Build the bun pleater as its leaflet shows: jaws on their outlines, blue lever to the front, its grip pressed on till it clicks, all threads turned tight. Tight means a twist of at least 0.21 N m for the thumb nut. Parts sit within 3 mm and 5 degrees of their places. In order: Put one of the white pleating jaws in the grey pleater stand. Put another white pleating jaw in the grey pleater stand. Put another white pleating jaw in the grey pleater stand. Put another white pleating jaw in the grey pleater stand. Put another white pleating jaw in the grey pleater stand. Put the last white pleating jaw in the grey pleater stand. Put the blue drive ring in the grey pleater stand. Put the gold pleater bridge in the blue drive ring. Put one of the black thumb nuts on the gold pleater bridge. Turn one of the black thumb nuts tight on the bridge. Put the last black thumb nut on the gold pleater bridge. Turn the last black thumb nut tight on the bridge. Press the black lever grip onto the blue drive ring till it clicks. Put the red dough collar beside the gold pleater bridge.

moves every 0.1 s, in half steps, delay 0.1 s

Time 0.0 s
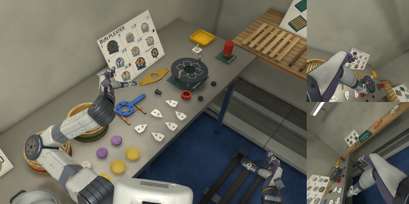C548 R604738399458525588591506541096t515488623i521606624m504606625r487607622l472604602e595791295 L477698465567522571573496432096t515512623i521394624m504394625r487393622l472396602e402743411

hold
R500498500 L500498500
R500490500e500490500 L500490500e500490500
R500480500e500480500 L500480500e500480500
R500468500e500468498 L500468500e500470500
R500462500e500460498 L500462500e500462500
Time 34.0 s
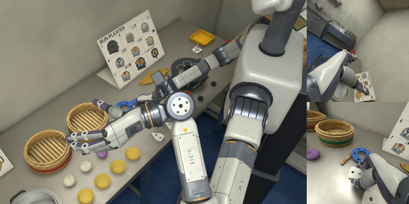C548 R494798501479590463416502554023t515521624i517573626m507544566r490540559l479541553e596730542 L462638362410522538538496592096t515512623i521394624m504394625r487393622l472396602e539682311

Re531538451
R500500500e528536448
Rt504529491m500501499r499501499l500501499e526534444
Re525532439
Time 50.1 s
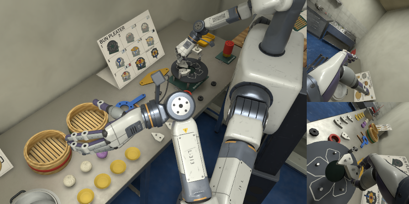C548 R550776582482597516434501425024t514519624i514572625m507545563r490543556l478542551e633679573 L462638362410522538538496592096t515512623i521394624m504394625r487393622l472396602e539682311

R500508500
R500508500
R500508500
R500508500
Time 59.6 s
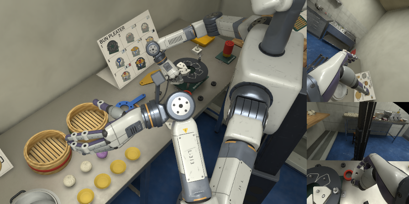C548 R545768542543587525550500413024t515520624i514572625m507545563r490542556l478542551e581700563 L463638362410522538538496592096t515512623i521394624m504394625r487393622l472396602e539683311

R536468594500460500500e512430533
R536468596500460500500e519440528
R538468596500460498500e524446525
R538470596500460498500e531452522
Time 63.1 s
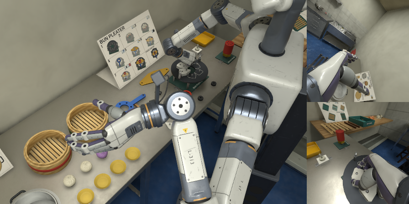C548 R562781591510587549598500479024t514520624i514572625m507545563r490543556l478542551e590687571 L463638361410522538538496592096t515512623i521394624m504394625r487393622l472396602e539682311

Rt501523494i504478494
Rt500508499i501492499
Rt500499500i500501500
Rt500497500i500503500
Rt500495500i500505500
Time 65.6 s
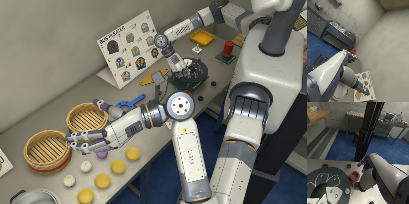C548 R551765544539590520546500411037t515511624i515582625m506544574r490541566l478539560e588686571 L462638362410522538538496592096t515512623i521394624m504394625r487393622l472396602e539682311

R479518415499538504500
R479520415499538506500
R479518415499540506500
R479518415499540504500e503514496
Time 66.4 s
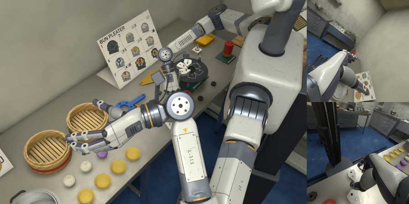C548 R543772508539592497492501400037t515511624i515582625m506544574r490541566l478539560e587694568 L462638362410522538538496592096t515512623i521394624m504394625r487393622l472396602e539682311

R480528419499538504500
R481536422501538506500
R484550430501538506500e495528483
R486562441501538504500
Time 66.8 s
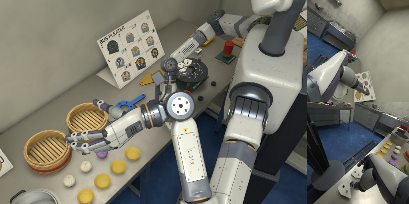C548 R539778491534593488465500406037t515511624i515582625m506544574r490541566l478539560e587699565 L462638362410522538538496592096t515512623i521394624m504394625r487393622l472396602e539682311

R493572460501536504500
R498570479501530504500
R501546494501518504500
R500518498
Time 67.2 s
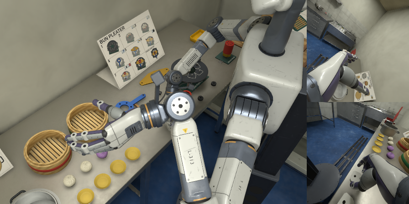C548 R537792483529594481444500417037t515511624i515582625m506544574r490541566l478539560e587706561 L462638362410522538538496592096t515512623i521394624m504394625r487393622l472396602e539682311

hold
hold
hold
R500520502500502500500
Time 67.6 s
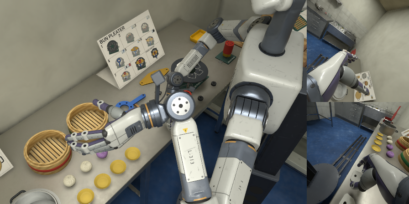C548 R537793483528594480443500418037t515511624i515582625m506544574r490541566l478539560e588707561 L462638362410522538538496592096t515512623i521394624m504394625r487393622l472396602e539682311

R497536504
R498538502500502498500
R498526502502502500500
R500514500
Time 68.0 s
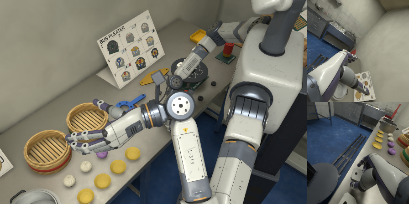C548 R536799483528594480442500418037t515511624i515582625m506544574r490541566l478539560e588710558 L463638362410522538538496592096t515512623i521394624m504394625r487393622l472396602e539682311

R500506500
hold
Rt500505500i500495500
hold
Ri500495500
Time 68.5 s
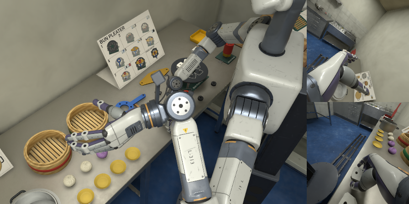C548 R536800484528594481442500419036t515512624i515582625m506544574r490541566l478539560e588711558 L463638362410522538538496592096t515512623i521394624m504394625r487393622l472396602e539682311

Rt500504500i500495500
Rt500504500i500495500
Ri500495500
Rt500504500i500494500
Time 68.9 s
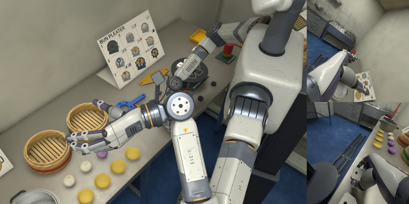C548 R536800484528594481442500419027t515517624i515575626m506544574r490541566l478539560e588711558 L462638362410522538538496592096t515512623i521394624m504394625r487393622l472396602e539682311

Rt500505499i500494499
Rt501516497i502484496m500500498r500500498l501501498
Rt502526493i503474492m500500497r500500497
Rt503529492i504473491m500500497l501501497
Rt503530492i504472491m500500497r500500497
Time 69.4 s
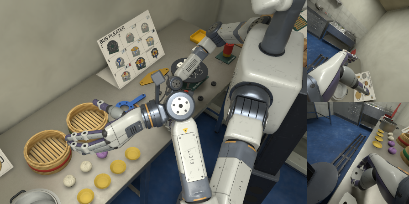C548 R536800484528594481442500419024t515519624i515572625m506544572r490541564l479540558e588711558 L462638362410522538538496592096t515512623i521394624m504394625r487393622l472396602e539682311

Rt502529492m500500497r500500497l500500498
Rm500500497l500500498
Rm500500497r500500497l500500498
hold
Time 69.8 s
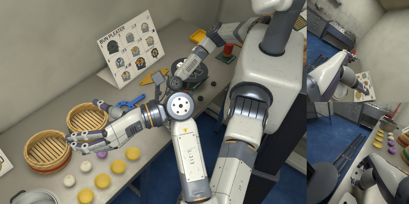C548 R536800484528594481442500419023t515520624i515572625m506544568r490541561l479540555e588711558 L462638362410522538538496592096t515512623i521394624m504394625r487393622l472396602e539682311

R500492500m500500497r500501497l500501498
R500478500
R503458505500496500500m500500497r500501498l500501498e497474518
R506438513500488500500e499462526
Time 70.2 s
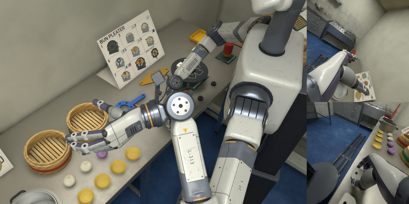C548 R536797484528594481442500418023t515520624i515572625m506544565r490541558l478541553e588710559 L462638362410522538538496592096t515512623i521394624m504394625r487393622l472396602e539682311

R512430533498482500500m500501498r500501498l500501498e511456530
R522430559498478500500
R530442583500474498500
R536460594500474498500
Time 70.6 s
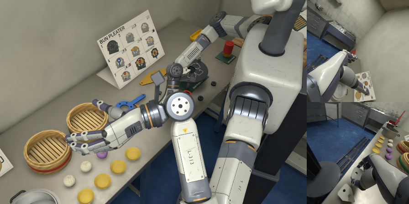C548 R540783492530594484453500412024t515520624i515572625m506545563r490542556l478542551e590701565 L462638361410522538538496592096t515512623i521394624m504394625r487393622l472396602e539682311

R539476600500474500500
R541484603500474500500
R541488603500474498500
R539488602500474498500e526470515
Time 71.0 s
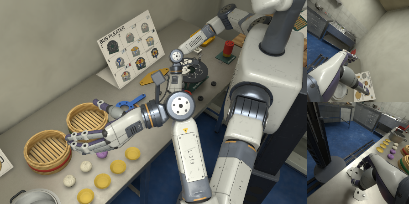C548 R548778513532594490470500405024t515520624i515572625m506545563r490542556l478542551e600694570 L463638362410522538538496592096t515512623i521394624m504394625r487393622l472396602e539683311

R540488605500474498500e522470514
R541488603500474498500e523476510
R541488603500474498500e521480508
R541488603500474498500e515478507
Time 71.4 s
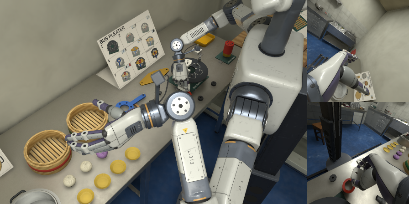C548 R556776535534594496488500401024t515520624i515572625m506545563r490542556l478542551e605688573 L462638362410522538538496592096t515512623i521394624m504394625r487393622l472396602e539682311

R541486603500474500500
R541486603500474500500
R541488603500474498500
R539488602502474498500
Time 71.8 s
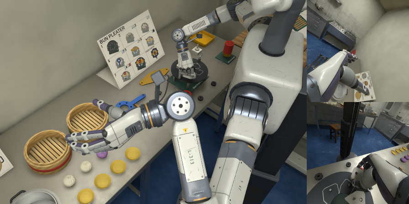C548 R564773556533594502506499400024t515520624i515572625m506545563r490542556l478542551e609684574 L462638362410522538538496592096t515512623i521394624m504394625r487393622l472396602e539682311

R538490604502474498500
R541494603500474500500
R537508592500476500500
R528528572502480498500
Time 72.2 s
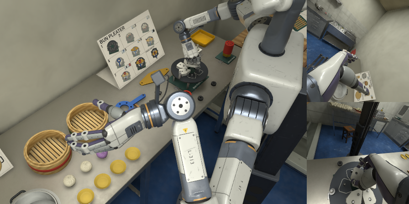C548 R572771578532594507524499403024t515520624i515572625m506545563r490542556l478542551e610683575 L462638362410522538538496592096t515512623i521394624m504394625r487393622l472396602e539682311

R517532544502486498500e476512496
R507520518
hold
Rt504529491r500501500
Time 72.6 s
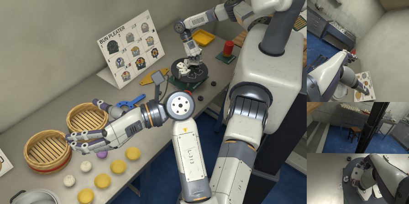C548 R576776586532594510532500405024t515520624i515572625m506545563r490542556l478542551e607685574 L462638362410522538538496592096t515512623i521394624m504394625r487393622l472396602e539682311

hold
R500500500
hold
hold
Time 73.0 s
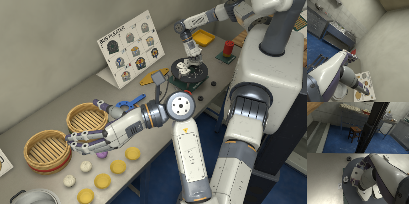C548 R576776586532594511532500405023t516520624i515572625m506545563r490543556l478542551e606685574 L463638362410522538538496592096t515512623i521394624m504394625r487393622l472396602e539682311

R496500499500502500500
R496500499500504502500
R496504499500504502500
R498508500t502529492
